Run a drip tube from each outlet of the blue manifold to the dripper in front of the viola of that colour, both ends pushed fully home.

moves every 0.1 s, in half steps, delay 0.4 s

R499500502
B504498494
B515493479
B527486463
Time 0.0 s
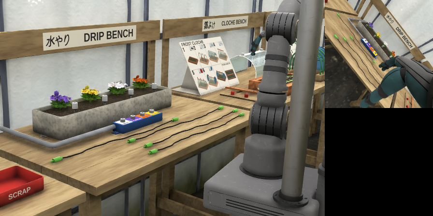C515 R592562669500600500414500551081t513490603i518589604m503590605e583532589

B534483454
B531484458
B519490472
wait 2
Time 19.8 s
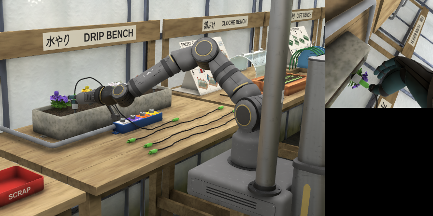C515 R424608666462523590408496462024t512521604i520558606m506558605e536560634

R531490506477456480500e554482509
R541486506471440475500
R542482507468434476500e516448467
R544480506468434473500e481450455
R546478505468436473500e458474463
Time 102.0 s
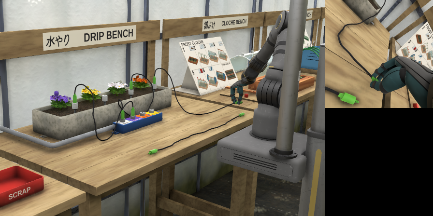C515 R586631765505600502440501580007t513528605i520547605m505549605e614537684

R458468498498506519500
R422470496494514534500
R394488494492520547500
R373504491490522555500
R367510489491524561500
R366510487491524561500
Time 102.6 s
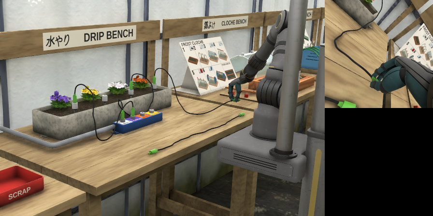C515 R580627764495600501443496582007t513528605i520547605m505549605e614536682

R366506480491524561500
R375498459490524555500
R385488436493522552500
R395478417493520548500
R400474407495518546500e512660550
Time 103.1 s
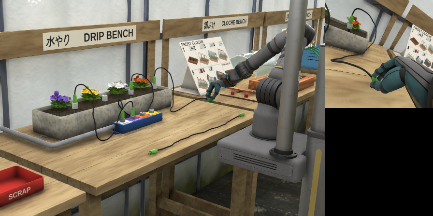C515 R552628762456590498462483591007t513528605i520547605m505549605e627546691

R402474404493518545500e477650553
R402476404493518545500e444638556
R400478407493518545500e412630556
R394482411492520547500e382604558
R389482417491522551500e347572554
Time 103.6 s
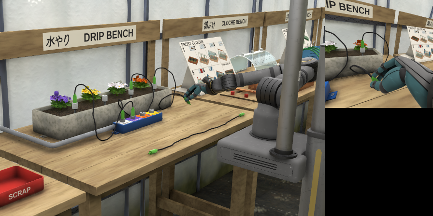C515 R526624745425566503485479597007t513528605i520547605m505549605e643582706

R387486423491524554500e327532548
R388490429493522555500e318516529
R396498438492520550500e326504510
R420516456496512535500e371508494
R449532478498506519500e419502491
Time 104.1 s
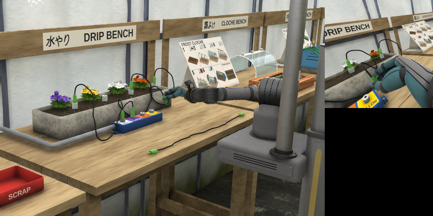C515 R502618725407535513508484598007t513528605i520547605m505549605e622609719

R476528494500502507500e464498495
hold
hold
hold
hold
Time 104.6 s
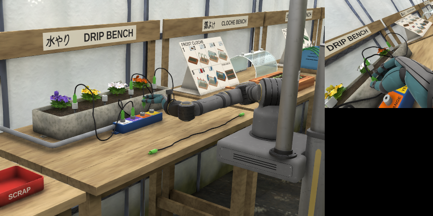C515 R483620715403508523522493597007t513528605i520547605m505549605e588611721

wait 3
R502498501
hold
hold
R499506502
R497512500
R497516500
R500514500
R502512501
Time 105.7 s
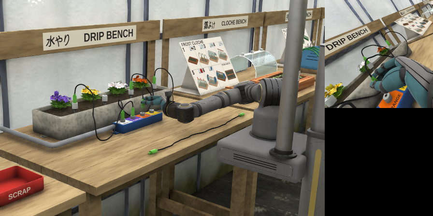C515 R482621715403508523522493597007t513528605i520547605m505549605e587611721

R502510501
R500510500
R500510500
R500512500
R498514499
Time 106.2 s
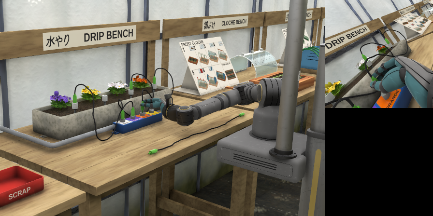C515 R482624715403508523522493597007t513528605i520547605m505549605e587612721

hold
hold
hold
hold
R498508499498500496500
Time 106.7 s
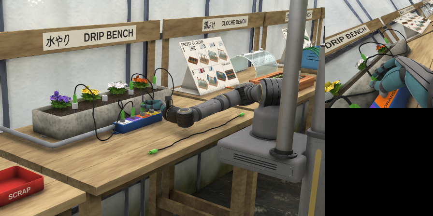C515 R482626715403507523522493597007t514529604i521547606m505549605e586612721

R497510498498500493500t502527487i496486494m499486493
R496516495t503530485i496484493m499484492
R496522495t503530484e490492500
R496528492e486490499
R495528494t501531484m497483491e486490499
R495532494e487500497
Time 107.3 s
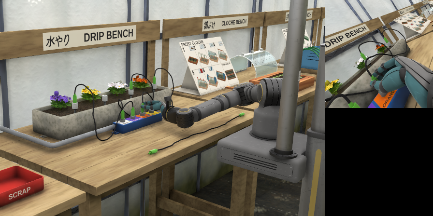C515 R482626715403509523523493597006t514530604i520548606m504549605e586612721

R495534494
R495532494
hold
hold
hold
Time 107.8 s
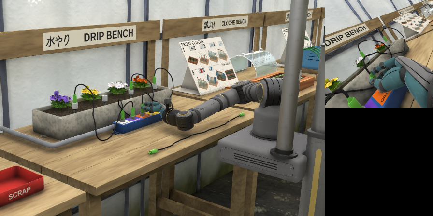C515 R482629714403508524523492597005t519533603i528550606m502551606e583610720

R495512496t497525487
R497504498t497524488i489481493m502481491
R497496500t496523489i489482493m502482491
R497492500t496522489
Rm497482492
Rt499523489
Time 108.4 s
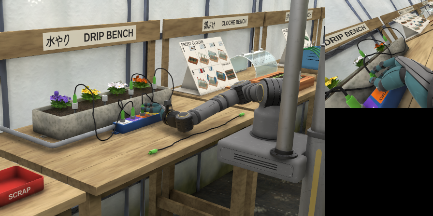C515 R482629714403509524523492597005t520533603i528551607m504552607e583610720

hold
R498502499
hold
Rt501523490m501483492
R497502498t500515494i496489496m501488494
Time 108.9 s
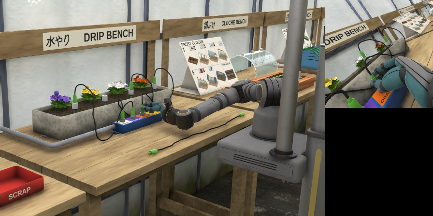C515 R482628714403510523523493597006t515532604i522550606m504551607e584609721

R497500498t498501498i498499498m501499497
Rt498491500i498507499m500506498
Rt498489501i499508499m501507499
R500500500t498489501i499508499
Rt499495500i499505499
Rt500499500i500501500
R504498498m500499500
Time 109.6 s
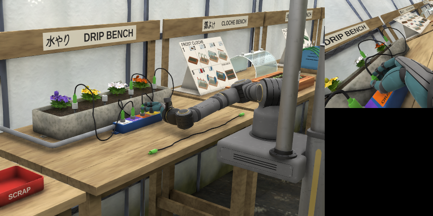C515 R482628714403510523522493597014t514527604i521554606m505555605e584609721

R527490491501500498500
R547482475502496494500i500499500
R531476443506486476500
R493478411512474459500
R465488392517466445500e450462492
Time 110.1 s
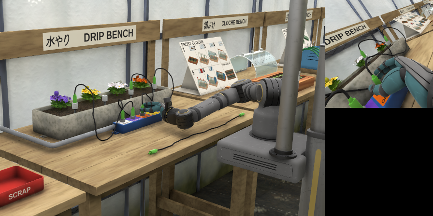C515 R482628714403510523522493597026t512520604i520559605m506558605e584609721

R458502387518464441500
R466516390518462438500
R472524392518460438500
R475528395518460438500
R481526394518462438500
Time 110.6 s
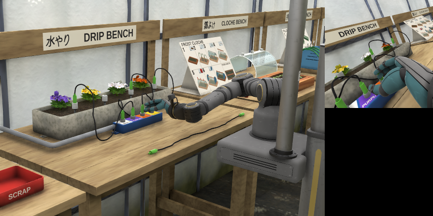C515 R485625700405530512507483598025t512521605i520558605m506557605e583602722

R494512390518462438500e431474459
R514492384518462438500e433470453
R533472379516462439500e437468451
R545460376516464439500e432458438
R551456378516464439500e437440428
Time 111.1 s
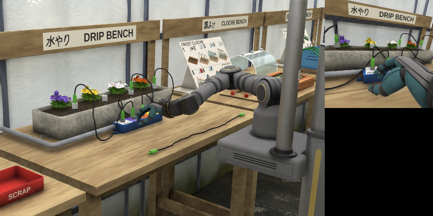C515 R479632672434574493463476590025t512521605i520558605m506557605e565592714

R550460382517466442500e447416418
R542478403513470454500e461430427
R532498429508480466500
R518508463505488481500
R508506486
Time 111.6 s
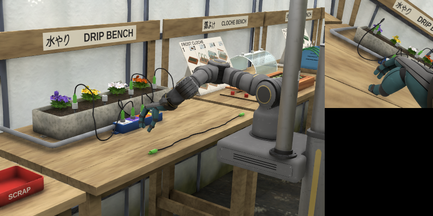C515 R488626644478597493431490572025t512521605i520558605m506557605e550580700

hold
hold
hold
R499526502
R499554502
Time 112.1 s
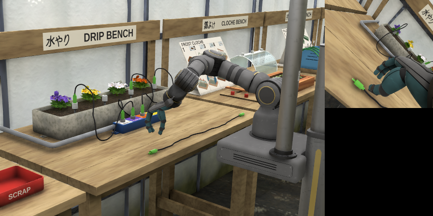C515 R494625631498600497422500562025t512521605i520558605m506557605e546576692

R499576502
R500574500e490532500
R502562501
R502546501
R500526503
hold
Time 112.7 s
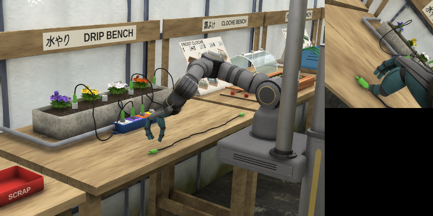C515 R494635631498600497421500562025t512521605i520558605m506557605e545580691

hold
Rt500503500i500498500m500498500
Rt500505500i500496500m500495500
Rt500506500i500496500
Ri500496500m500495500
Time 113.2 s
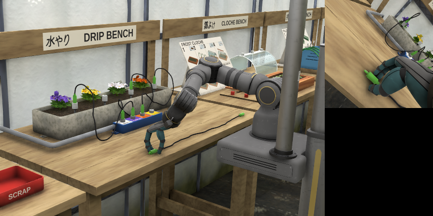C515 R494642631498600497421500562024t512520605i520558605m506557605e544582691

R500502503t500507499i500496500m500495500
Rt500507499i500496500m500495500
Ri500495500m500495500
Rt500501500i500495500m499500500
Rt500502500i499500500m500499500
Rt501509498i499497499m499497499
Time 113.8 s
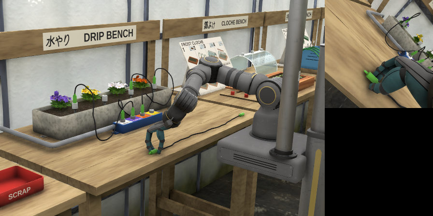C515 R494642631498600497421501562013t513525605i520552605m506550605e544582691

Rt502516495i498494497m500493497
Rt502520492i498491496m499491495
Rm499492496
R500494503t502519493i499491497m499491496
R500486503
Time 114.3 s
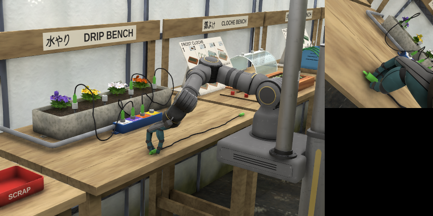C515 R494642631498600497421500562010t513527605i520550606m505548605e544582691

R500468503
R500452503
R499446502
R499452502
R502468501e502496501
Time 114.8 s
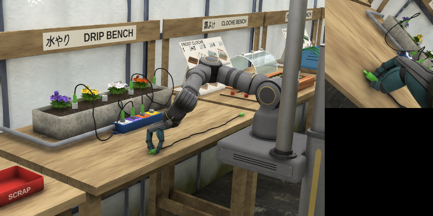C515 R494642631498600497421501562007t513529604i520549605m505547605e544582691

Re500502503
R502496501
hold
hold
hold
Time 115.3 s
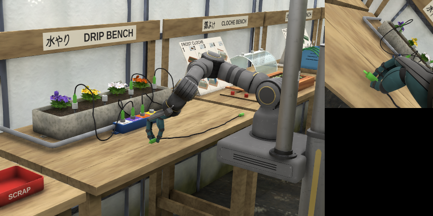C515 R494632631498600497421500562007t513529604i520549605m505547605e546578692

R491474511506496499500
R480450525516490499500
R458434548533480500500
R442436569548472499500e513456490
R429438582558466500500e513458490
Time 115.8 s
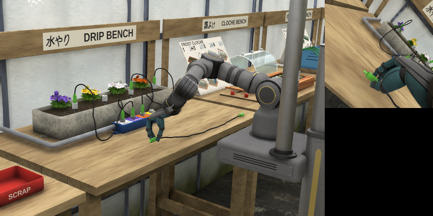C515 R494631631498600497421500562007t513529604i520549605m505547605e546578692

R427440585561466499500e515462491
R426442587561464499500e518462493
R427444588561464499500e518466496
R430448590564464499500e520470503
R434454596563464500500e523474510
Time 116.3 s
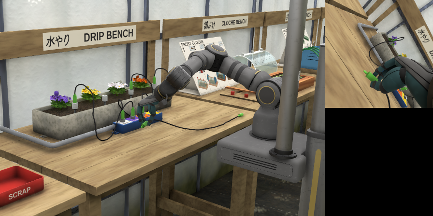C515 R482618645496596528411484543007t513529604i520549605m505547605e549568690

R443466600563464500500e529478518
R451474606563464500500e535482527
R455480607563462500500e536484528
R456482610561462499500e535488530
R452484612561464499500e531496529
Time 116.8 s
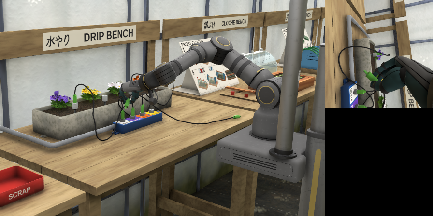C515 R465605667483572568404472506007t513529604i520549605m505547605e554561691

R449486612561466499500e524506528
R444492608558466500500e514518528
R446500603554468499500e505528529
R461520576538476499500
R479536544523486500500
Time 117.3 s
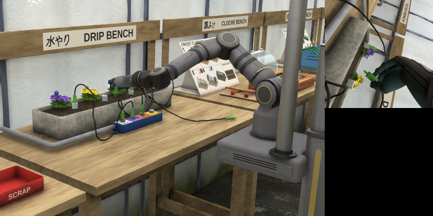C515 R455600689463537585407478469007t513529604i520549605m505547605e560559697

R492532517
hold
hold
R502498501500500500500
hold
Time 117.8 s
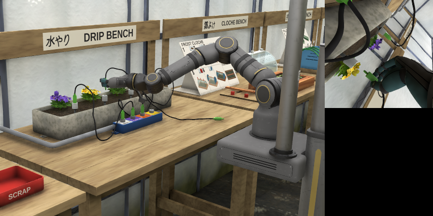C515 R444601709445506583416495445007t513529604i520549605m505547605e561565702

R500500500
R499504502
R497510500
R499512502
R500512500
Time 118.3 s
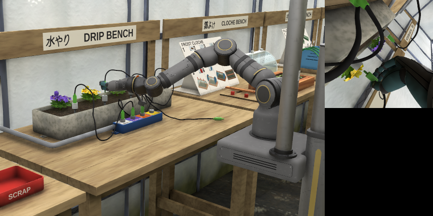C515 R443603710444504583417496445007t513529604i520549605m505547605e560566703

R502510501
R502510501
R502510501
R500512500
R500512500
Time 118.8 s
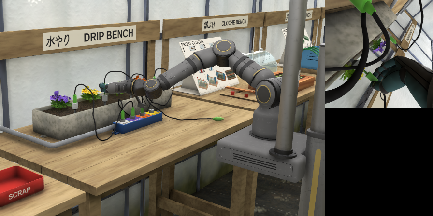C515 R443605709444504583417496445007t513529604i520549605m505547605e559568703

R502514501
R500514503
R500512503
hold
hold
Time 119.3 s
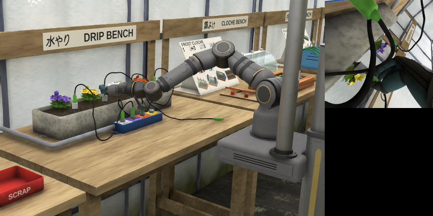C515 R443607709444504583417495445007t512529604i520549605m505547605e559569703

R502510501499500502500t503523491i498489496m500489495
R503512502t505530486i497485494m500486493
R503518502499500502500t505530485m499485492e501516508
R503522502t505530484i497484493
R502526504m500484491
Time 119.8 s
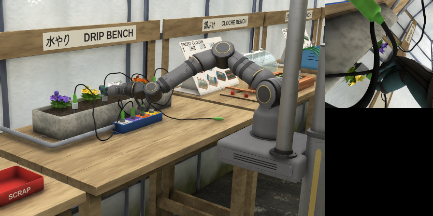C515 R443608709444504583417495445007t512529604i520549605m505547605e559569703

R504534505
R505540506
R505540506
R504534505
hold
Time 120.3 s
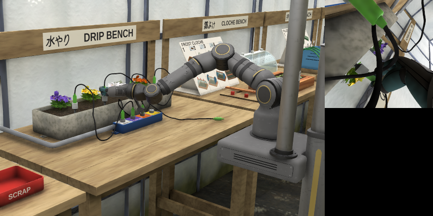C515 R443608709444502583417493444006t511530604i522549605m505548606e558572704

hold
R502518504
R502504504t507527487i495484494m500483492
R500494503t506526488i495485494m500484492
R500488503t505525488
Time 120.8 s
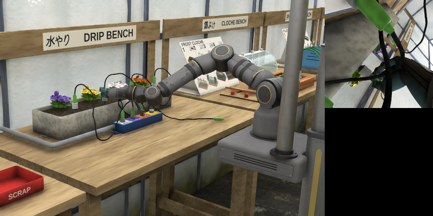C515 R443610709444501583417492445006t509531603i523550605m504549606e558573704

R500492503t503526488i494485494
Rm496486493
Rt502525489
hold
hold
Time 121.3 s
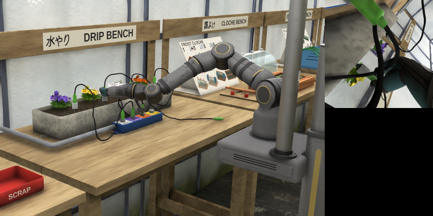C515 R443608710444503583417493445006t514530604i522550606m509548606e559570704

R502498501t501523490i498487495m496489494
R502500501t499511496i499495498m497496497
Rt498497499i500505499m499506499
Rt498492500i499508499m500510499
Rt498491500i500508500m500510500
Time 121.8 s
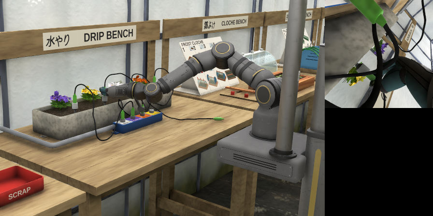C515 R443608710444504583417494445007t515529604i521550606m508547606e559570703

Ri500505500m499506500
Rt500497500i500501500
Rm499500500
hold
R502502501t500501500
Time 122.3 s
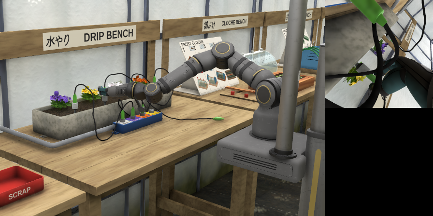C515 R443608710444504583417494445024t513521604i520558605m506558605e559570703

hold
Re502508507
hold
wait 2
R520490477
R542480462496506499500
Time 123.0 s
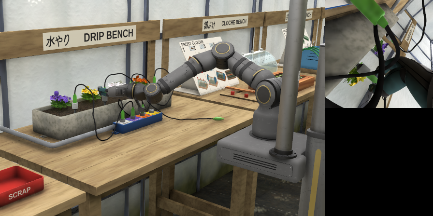C515 R443609710444504583417494445024t513521604i520558605m505558605e559571704

R572470482485522496500
R590470524472540491500e545440494
R601474563463554486500e555442497
R603478579458558485500e555450497
R601480588457560487500e554456496
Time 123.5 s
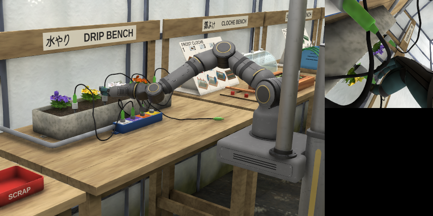C515 R448607705446505584416493446024t513521604i520558605m505558605e562565703

R602482591457562490500e554464499
R604492591455562496500e552474505
R604500591455562506500e553484510
R607508590456560511500e556492516
R606512589458560515500e558498517
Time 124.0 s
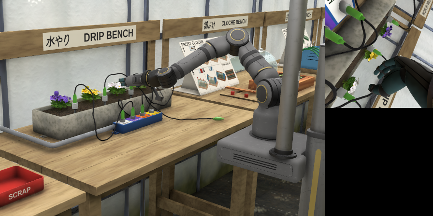C515 R471602720485535592401492486024t513521604i520558605m505558605e575554703

R604514588459560517500e557502518
R602516587458560518500e554508519
R604516588458560518500e555510517
R607516587460558519500e558514517
R615516584463558522500e565514514
